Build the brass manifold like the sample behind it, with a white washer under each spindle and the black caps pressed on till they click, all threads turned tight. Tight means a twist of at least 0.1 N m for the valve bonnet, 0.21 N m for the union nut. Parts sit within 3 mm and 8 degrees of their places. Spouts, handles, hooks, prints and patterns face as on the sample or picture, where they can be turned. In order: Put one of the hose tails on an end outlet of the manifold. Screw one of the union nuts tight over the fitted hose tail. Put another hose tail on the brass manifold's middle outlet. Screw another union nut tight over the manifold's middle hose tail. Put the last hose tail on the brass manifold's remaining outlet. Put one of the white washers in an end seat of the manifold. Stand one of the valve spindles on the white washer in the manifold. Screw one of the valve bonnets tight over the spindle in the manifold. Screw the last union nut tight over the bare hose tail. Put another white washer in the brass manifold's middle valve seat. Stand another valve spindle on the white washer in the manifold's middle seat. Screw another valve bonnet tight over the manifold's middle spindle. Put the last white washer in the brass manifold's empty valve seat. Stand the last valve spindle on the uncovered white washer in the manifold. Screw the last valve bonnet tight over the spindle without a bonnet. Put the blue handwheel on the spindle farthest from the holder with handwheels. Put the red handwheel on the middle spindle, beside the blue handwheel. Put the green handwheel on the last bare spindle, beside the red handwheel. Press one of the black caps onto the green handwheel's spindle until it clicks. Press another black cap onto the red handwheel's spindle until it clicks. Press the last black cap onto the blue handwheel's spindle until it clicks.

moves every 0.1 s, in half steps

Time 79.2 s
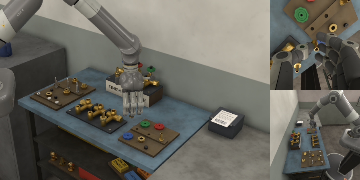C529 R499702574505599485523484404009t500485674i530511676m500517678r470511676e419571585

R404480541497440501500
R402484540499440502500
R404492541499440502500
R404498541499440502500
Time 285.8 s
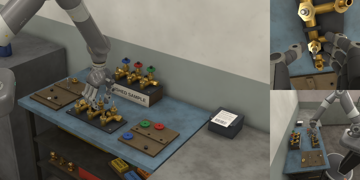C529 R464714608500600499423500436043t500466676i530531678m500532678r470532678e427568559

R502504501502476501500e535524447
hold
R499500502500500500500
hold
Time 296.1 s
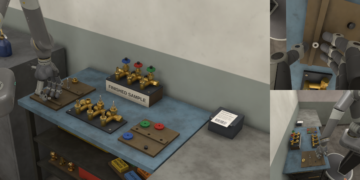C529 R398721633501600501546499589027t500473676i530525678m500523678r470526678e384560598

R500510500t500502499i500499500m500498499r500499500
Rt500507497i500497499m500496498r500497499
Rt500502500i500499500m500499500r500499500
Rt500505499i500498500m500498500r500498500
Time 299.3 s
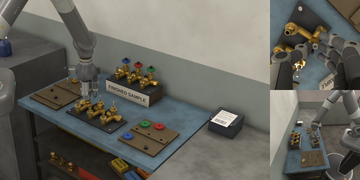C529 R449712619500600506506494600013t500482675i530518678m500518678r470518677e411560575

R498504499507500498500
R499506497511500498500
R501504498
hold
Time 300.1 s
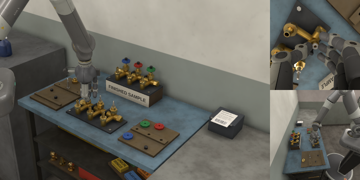C529 R449713619501599511506489599013t500482675i530518678m500518678r470518677e413560572

R500504500500504500500t500499500i500501500m500501500r500501500
Rt500498500i500503500m500502500r500503500
Rt500496500i500504500m500504500r500504500
Rt500495500i500505500m500505500r500505500
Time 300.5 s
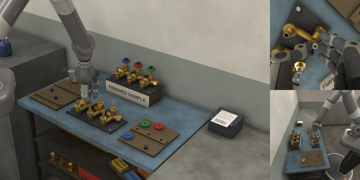C529 R449713619501599511507489599016t500480676i530520678m500520678r470520677e413561572

R500498500t500488500i500509500m500510500r500509500
R499482504500498500500t500490500
R491466512500494500500
R475458533500490500500
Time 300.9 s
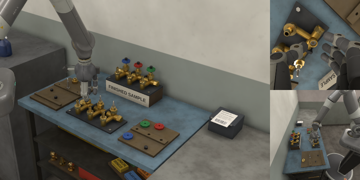C529 R448709620501599512505488599036t500470676i530528678m500529678r470528677e411559571

R457458559502486501500
R447468574502482501500r500501500
R443478579502482501500
R442486581502484501500
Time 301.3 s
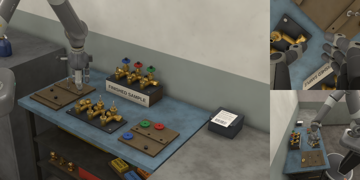C529 R437702636500599513493487599038t500469676i530529678m500530678r470529677e404556575

R442492581502484501500
R442498576500484500500
R447500574500484500500
R455504564502484501500
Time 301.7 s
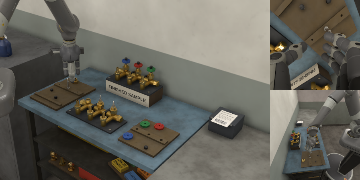C529 R424701653498599513481487597038t500469676i530529678m500530678r470529677e401558584

R461510552502486501500
R472514534502490501500
R483516522502492501500
R494510511
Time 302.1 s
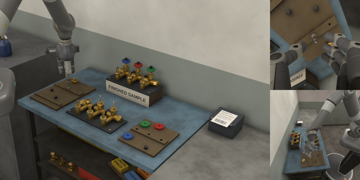C529 R418704661497599513473487595038t500469676i530529678m500530678r470529677e401562590

R499502502502498501500
hold
hold
R500520500t500504500i500497500m500495499r500497500
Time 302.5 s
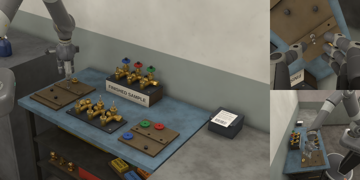C529 R417704662496599514471486595038t500469676i530529678m500530678r470529677e402562590

R500540500t500512500i500489500m500487499r500489500
R500546500m500487500r500490501
R500540500t500512500i500489500m500488500r500489500
R500528500500500500500t500505500i500496500m500495500r500495500
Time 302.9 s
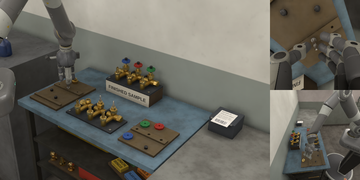C529 R417713662496599513471486595017t500478676i530520678m500518678r470521678e405567594

R501518498t500505500i500496500m500496500r500495500
R501510498t500501500i500499500m500499500r500499500
Rt500504498i500498499m500497499r500499499
Rt500507497i500497499m500496498r500497499
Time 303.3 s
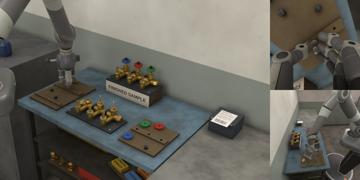C529 R417716662496599513471486595008t500483676i530516678m500515678r470516678e405568596

Rt500509496i500496498m500494497r500496498
Rm500494498
Rm500493498
Rt500506498i500499500r500499500
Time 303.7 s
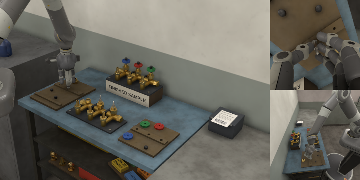C529 R417716662496599513471486595006t500486674i530512676m500515678r470512676e405568596

Rm500492497
R500496500
R501480498500498500500i500499500m500491497
R505462491500496500500r500499500
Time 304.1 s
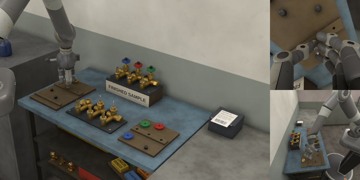C529 R417714662496599513471486595005t500486674i530511676m500515678r470512676e405567595

R525452467502492501500
R542452443504488501500
R555460427504486501500
R560472420501484503500
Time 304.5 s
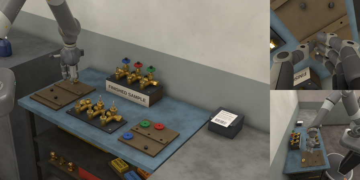C529 R424705653495599515464484592005t500486674i530511676m500515678r470511676e408561581

R560482418501484503500
R563490417501486503500e521492437
R560494418501486503500
R556498425502486501500
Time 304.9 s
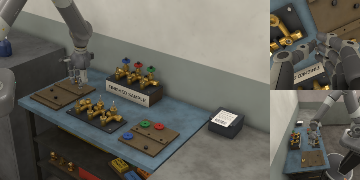C529 R439701633491598516453482586005t500486674i530511676m500515678r470511676e413559566

R550506433502488501500
R539510446502490501500
R529514462500490500500
R517516477499492502500
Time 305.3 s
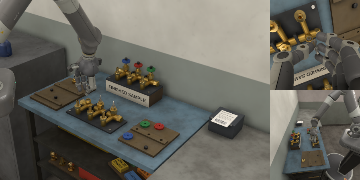C529 R448703620489598517446480582005t500486674i530511676m500515678r470511676e418560557

R508510490
R503504497
hold
hold
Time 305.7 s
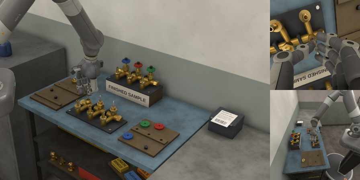C529 R449705619488598516444480581005t500486674i530511676m500515678r470511676e420562556

R498506499497500497500
R498514499496500494500
R497518501
R499518502
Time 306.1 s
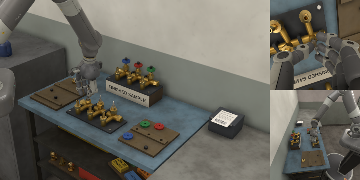C529 R449708619491599514444483581005t500486674i530511676m500515678r470511676e420562559

R503514499m500490496
R500508500
hold
hold
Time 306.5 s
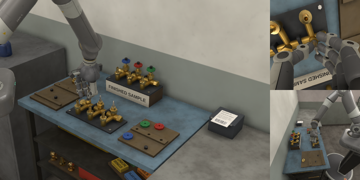C529 R449710619491599514444483581005t500486674i530511676m500515678r470511676e421563560

hold
R500500500500502500500t500503499m500495498
Rt500501500m500499500
R500500500500502500500t500498500i500502500m500502500r500502500
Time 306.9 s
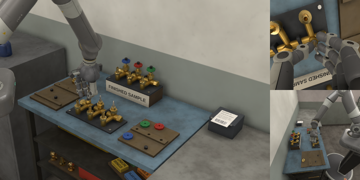C529 R449710619491599514445483582007t500486675i530511676m500516678r470511676e421563560

Rt500497500i500503500m500503500r500503500
Rt500496500i500505500m500503500r500505500
R500496500t500491500i500509501m500507500r500509501
R500480500t500483501i500518502m500515500r500518502
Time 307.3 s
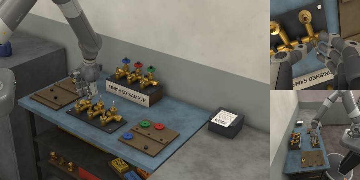C529 R449709619491599514445483582019t500479675i530518676m500521678r470518677e421563560

R498460506500496500500t500480501i500520502m500518500r500521502
R488442526498490499500t500484501i500516501
R479434550494484498500r500509500
R469448576493480495500
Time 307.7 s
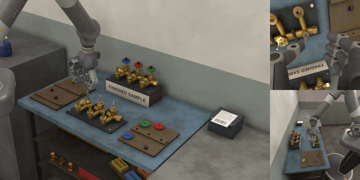C529 R446696627491599511438486577052t500462676i530536678m500537678r470536678e414558560

R464468591495478496500
R462488597495478496500
R462502597495480496500t500499500
R460512596495480496500
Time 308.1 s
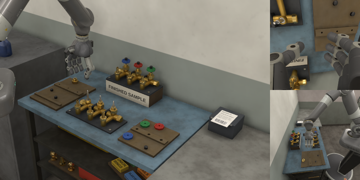C529 R437694648493600506426491566053t500461676i530537678m500537678r470537678e412561573

R461518594498480495500
R461526592498480495500
R462532590498480495500
R466540586498482495500
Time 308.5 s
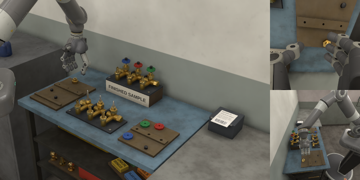C529 R429701669496600502416495554053t500461676i530537678m500537678r470537678e413570590

R469544578498482495500
R475546561500484494500
R481546544500486496500
R488540527501490496500
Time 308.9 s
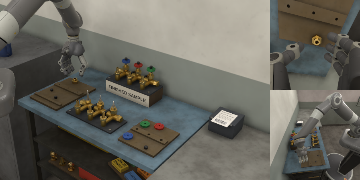C529 R424711682499600500410499544053t500461676i530537678m500537678r470537678e412581603

R495532513501494498500
R499518504501496498500
hold
hold
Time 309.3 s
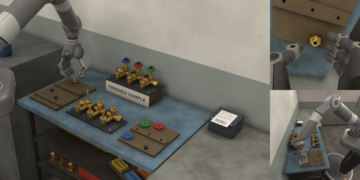C529 R423715683500600500409500542053t500461676i530537678m500537678r470537678e412584606

hold
R499520497500498500500t500504500i500496500m500495500r500496500
R499540497500496500500t500512500i500488500m500487500r500488500
R500540500t500512500i500488500m500487500
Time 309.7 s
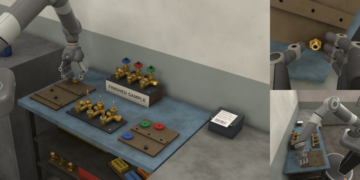C529 R423720682500600500408500540040t500467676i530530678m500530679r470530678e413586608

R499526502t500512500i500488500m500487500r500488500
R498512499t500503499i500499500m500498499r500499500
Rt500504498i500500499m500498498r500499499
Rt500507497i500499499m500496498r500499499
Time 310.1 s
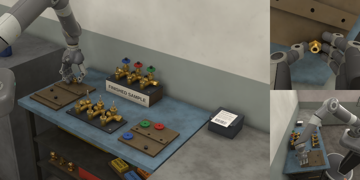C529 R423723682500600500408500540029t500473675i530525678m500525678r470525677e413588609

Rt500508497i500497499m500495498r500497499
R500500500t500508498i500496499m500493499r500496499
hold
Rm500492498
Rt500507498i500498500m500491498r500498500
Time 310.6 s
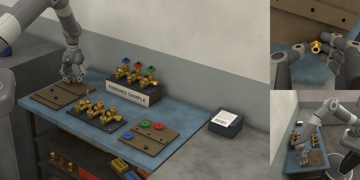C529 R423723683500600500408500540027t500476675i530521677m500526678r470521676e413588609

R501498498
R501482496m500490497
R503460493500498500500i500499500
R509440476499496502500i500499500m500489497r500499500
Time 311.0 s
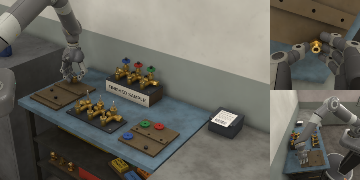C529 R424720682500600500408500540027t500476675i530520677m500526678r470520677e413585607

R519430456499494502500
R527432438502494501500
R530442426501494503500
R534454419499492502500
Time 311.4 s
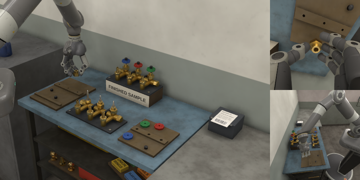C529 R429704669499600501406499535027t500476675i530519677m500526678r470519676e414573593

R536462415499492502500
R537468411499494502500
R538472410499494502500
R539478408499492502500
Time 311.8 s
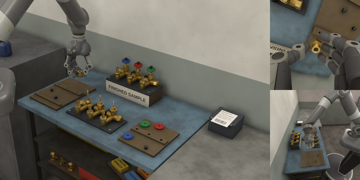C529 R436697652499600502405498531027t500476675i530519677m500526678r470519676e414563577

R538484410499492502500
R537490411497492501500
R535496417497494501500
R528502429499494502500
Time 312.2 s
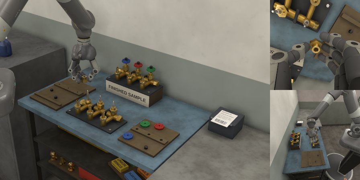C529 R444694632498600501403497524027t500476675i530519677m500526678r470519676e413558564

R524506443499494502500
R517514459499494502500
R512516474
R505510487
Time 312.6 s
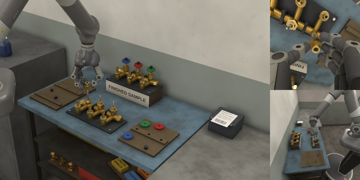C529 R449696621496600501402496520027t500476675i530519677m500526678r470519676e415558559

R501502496498500499500
hold
R499500502
hold
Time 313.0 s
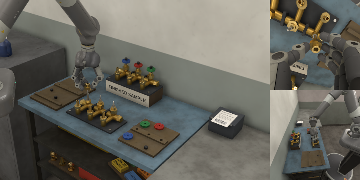C529 R449697620496600501402496520027t500476675i530519677m500526678r470519676e415559559

R498508499
R498518499503500499500
R498526499
R500528500
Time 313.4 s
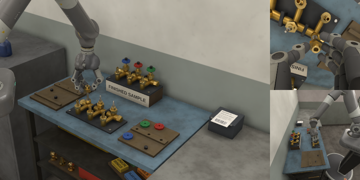C529 R449700620497600502402496520027t500476675i530519677m500526678r470519676e417560560

R500526500
R500520500
R500514500
R500510500
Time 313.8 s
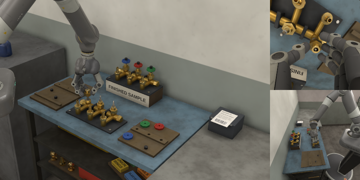C529 R449706620497600502402496520027t500476675i530519677m500526678r470519676e420562562

R500506500
Rt500506499m500488497
hold
hold
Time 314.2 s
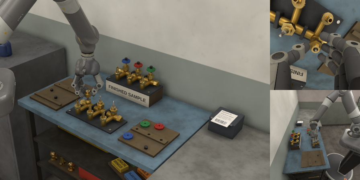C529 R449707620497600502402497520027t500475675i530519677m500525678r470519676e420563562

R503508499t500508498i500499500
R503516499
R500520500
R500526500
